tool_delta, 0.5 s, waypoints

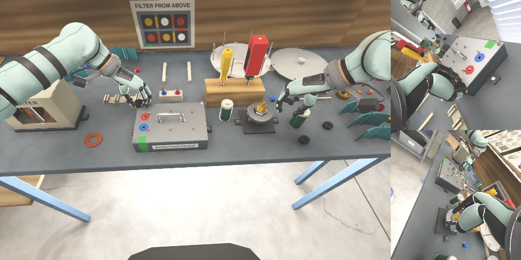R 237 365 326, 0 100 0, -91 0 41, 13, tips 13 22 104, 13 58 106, 6 37 62. L -171 428 415, 0 100 0, -100 0 9, 17, tips 20 -25 104, 20 -55 105, 4 -55 105. Base. Head -3 46. Camera 1348, 1 81 59, 100 -1 0

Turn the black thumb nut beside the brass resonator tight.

R500500500499500500501t500500500i500500500m500500500 L499500500500499513485t497495499i500502499m500502499 B500500500 E504500
